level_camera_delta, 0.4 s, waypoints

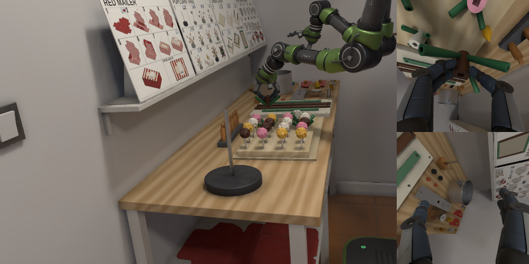R 486 199 1962, -44 52 73, -26 -86 44, 126, tips 0 -75 146, 12 74 147, -12 74 147. L 262 369 1635, 5 89 46, -100 1 9, 20, tips 0 18 143, 12 -19 146, -12 -20 146. Base. Camera 507, -4 29 96, 99 12 0

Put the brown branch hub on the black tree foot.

R500500500500500500500i500500500m500500500 L444445351500459498485t500478490i500519493m500522492 B500500500
